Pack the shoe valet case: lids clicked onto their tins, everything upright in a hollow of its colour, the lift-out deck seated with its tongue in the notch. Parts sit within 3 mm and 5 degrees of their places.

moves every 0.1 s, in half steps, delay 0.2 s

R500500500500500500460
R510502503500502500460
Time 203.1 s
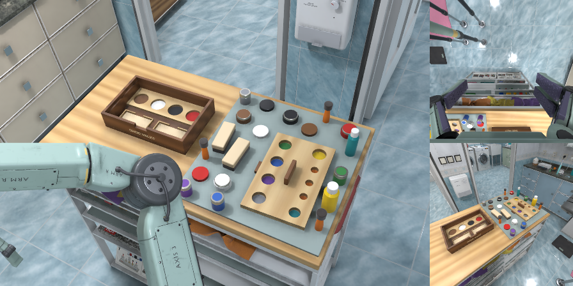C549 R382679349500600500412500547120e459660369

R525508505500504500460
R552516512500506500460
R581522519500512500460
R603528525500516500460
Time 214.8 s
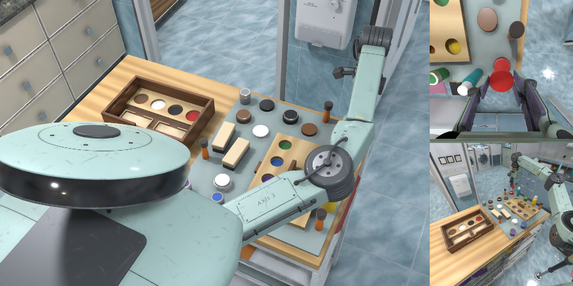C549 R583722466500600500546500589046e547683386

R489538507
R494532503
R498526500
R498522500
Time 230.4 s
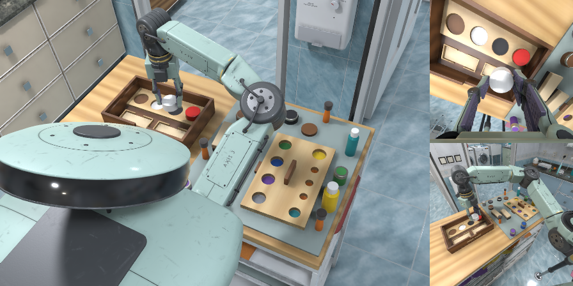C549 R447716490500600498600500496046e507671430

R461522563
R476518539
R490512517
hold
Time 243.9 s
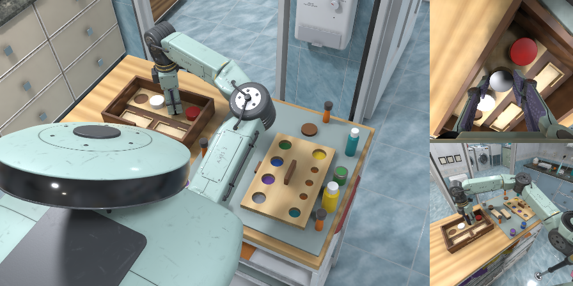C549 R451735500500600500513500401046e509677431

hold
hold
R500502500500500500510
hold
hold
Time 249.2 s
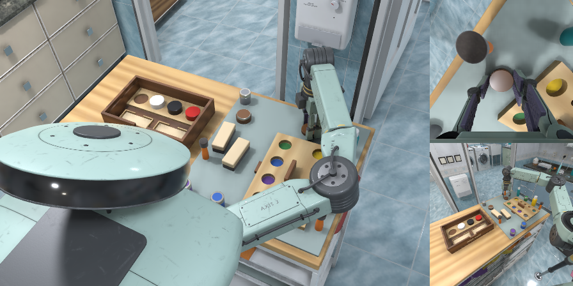C549 R553740473500600500522500402047e549687382

R500500500500500500490
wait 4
R494482503
R485464506500502500500
R453446515500504500500
R422442523498508500500
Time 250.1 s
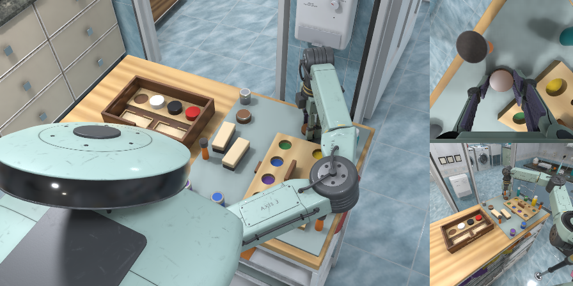C549 R552737473500600500522500402046e548685383

R397444532498510500500
R385458537500510500500
R381468537500512500500
R379474538500512502500
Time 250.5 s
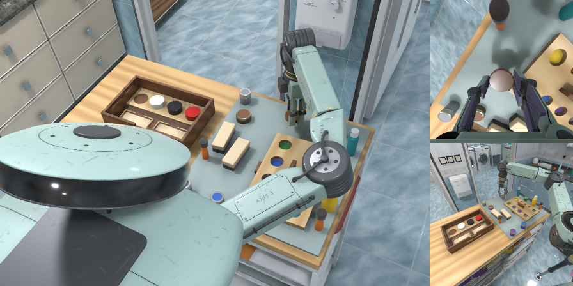C549 R534726479500600500516500401046e543677391

R387480535500510502500e468488556
R403490531500510500500
R430500522
R459508513500504502500
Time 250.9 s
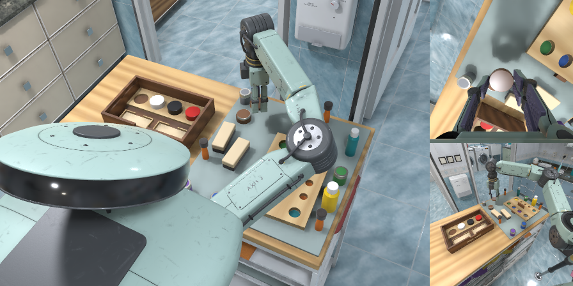C549 R510721486500600500507500400046e536674403

R483506506
hold
R500500500
hold
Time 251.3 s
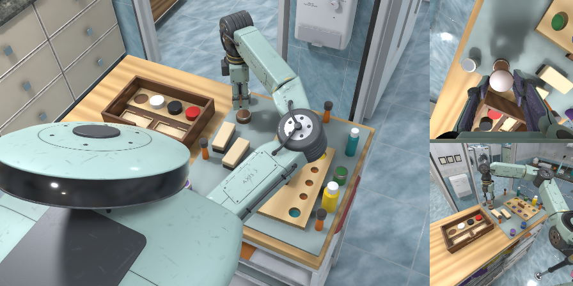C549 R502722489500600500504500400046e534674405

R502504500
R506518499
R510534501
R512540501
R510538501
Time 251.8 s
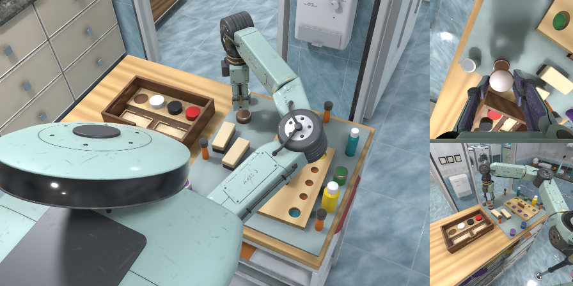C549 R503724489500600500505500400046e535676405

R506532499
R502528500
R500522500
R500518500
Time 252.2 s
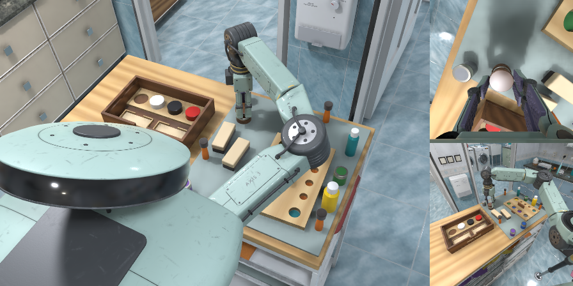C549 R504732489500600500505500400046e537679405

R500514500
R500512500
R500512500
R500516500
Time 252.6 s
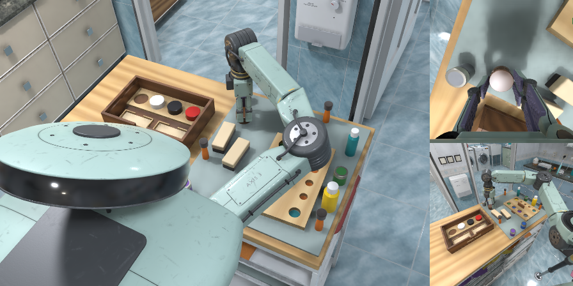C549 R505736489500600500504500400046e537680405

R500518500
R500518500
hold
hold
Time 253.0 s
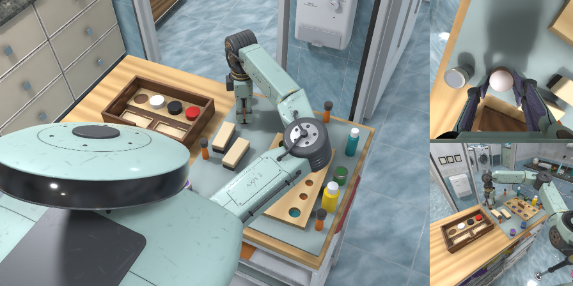C549 R505736489500600500505500400047e537680405

hold
hold
R500496500
R496474500
R479438506
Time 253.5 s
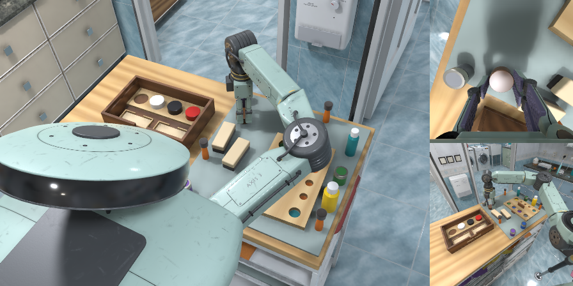C549 R505736489500600500505500400046e537680405

R455410513
R424416525500500498500
R399440533
R381462537
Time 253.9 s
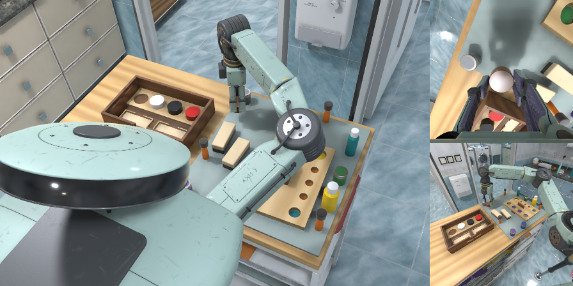C549 R496721492500600500504500400046e531673409

R375476538e429492566
R377488538
R376494540
R374500540
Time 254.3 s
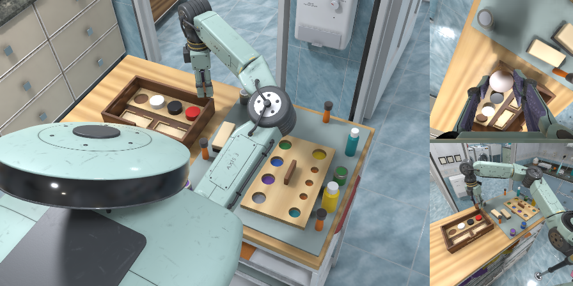C549 R470715500500600499504499400046e515670424

R371504539
R375506538
R379510538
R387516537
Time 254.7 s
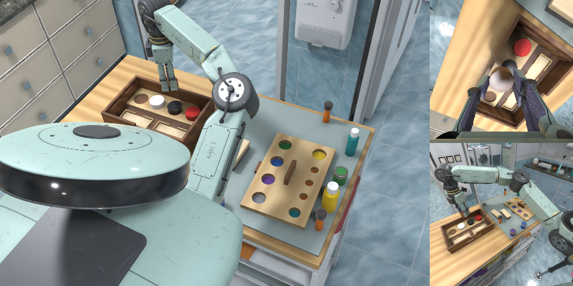C549 R443715508500600499504499400046e495671436

R403520531
R434524521
R465522512
R489514507
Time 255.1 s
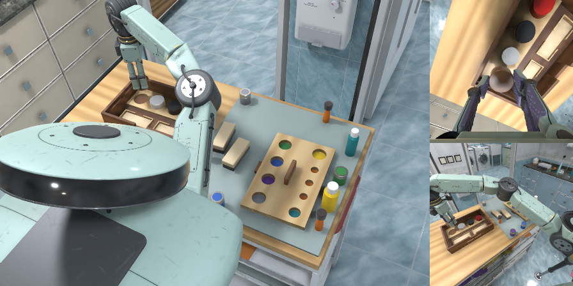C549 R423719514501600499505499400046e475675443

hold
hold
hold
R500520500
R500538500
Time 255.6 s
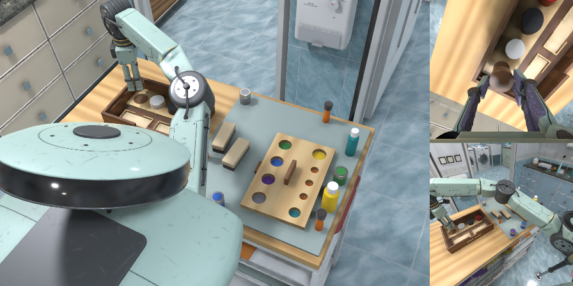C549 R421721515500600500505500400046e474676444

R502544500
R502540500
R500536500
R500528500
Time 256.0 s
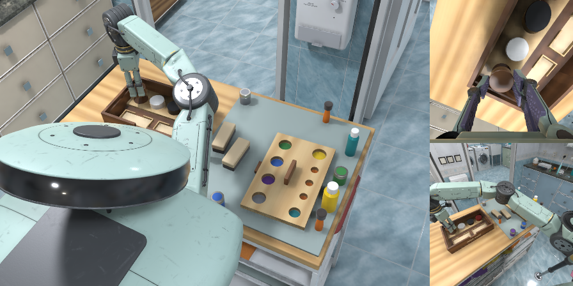C549 R421729515500600500505500400046e477679445

R500522500
R500518500
R500512500
R500508500
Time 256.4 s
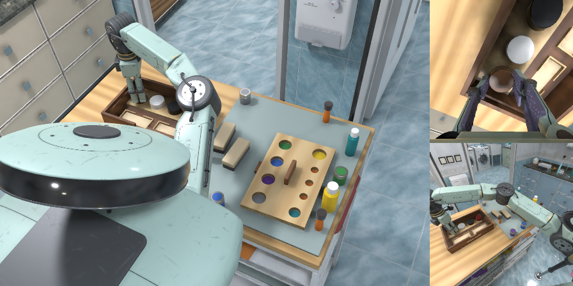C549 R421735515500600500504500400046e478681445

hold
hold
R500502500500500500510
hold
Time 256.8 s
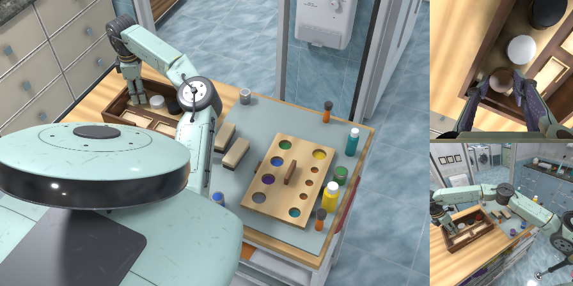C549 R421735515500600500504500400046e478682445

R500502500
hold
hold
hold
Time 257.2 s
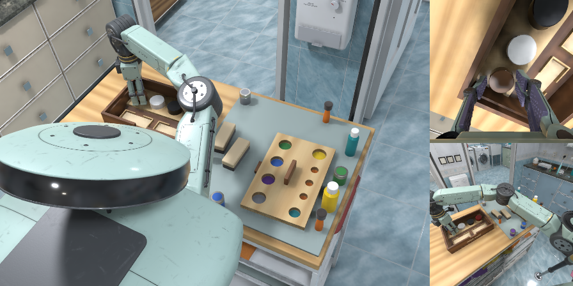C549 R421736515500600500504500400056e478682445

R500482500
R502462498
R511438491500494500500
R526428483500488500500
R556434462500474500500
R582454441500460500500
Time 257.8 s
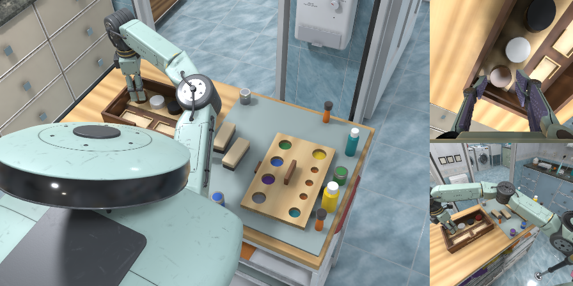C549 R423726514500600500507500400056e479676443

R601478430500454500500
R606492426498450500500e623496444
R604502426498450498500e612508443
R608508425498450498500
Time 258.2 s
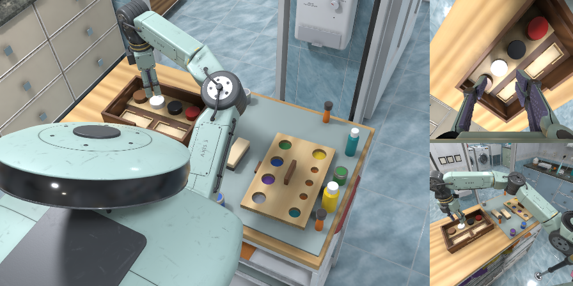C549 R440718502500600501535501406056e503671433

R606510426496450500500
R606510424496448500500
R606514424498448500500
R604516426498450500500
